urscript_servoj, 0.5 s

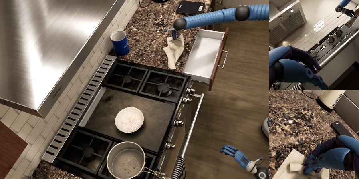R joints 62 53 -42 61 24 -107 105, 788 -819 928, 10 -7 -99, -42 -91 2, 2, tips 14 32 144, 23 49 142, 6 50 142, -11 49 137. L joints 56 32 -74 62 4 39 57, 903 92 737, 38 -73 -56, -27 50 -83, 37, tips 15 -16 145, 23 -67 142, 6 -67 142, -11 -68 137. Torso joints 367. Camera 1418 565 2310, -9 -61 -79, -92 36 -17
servoj([1.0882, 0.9325, -0.7280, 1.0568, 0.4145, -1.8593, 1.8310]) # right
rq_move(251) # right
set_thumb([0.014, 0.032, 0.144]) # right
set_index([0.023, 0.049, 0.142]) # right
set_middle([0.006, 0.050, 0.142]) # right
set_ring([-0.011, 0.049, 0.137]) # right
servoj([0.9701, 0.5596, -1.2834, 1.0738, 0.0643, 0.6740, 0.9870]) # left
rq_move(175) # left
set_thumb([0.015, -0.016, 0.145]) # left
set_index([0.023, -0.067, 0.142]) # left
set_middle([0.006, -0.067, 0.142]) # left
set_ring([-0.011, -0.068, 0.137]) # left
set_torso([0.367])

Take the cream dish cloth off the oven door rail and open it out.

servoj([1.0837, 0.9417, -0.7243, 1.0504, 0.4152, -1.8473, 1.8214]) # right
rq_move(225) # right
set_thumb([0.015, 0.025, 0.144]) # right
set_index([0.023, 0.056, 0.142]) # right
set_middle([0.006, 0.056, 0.142]) # right
set_ring([-0.011, 0.056, 0.137]) # right
set_index([0.023, -0.066, 0.142]) # left
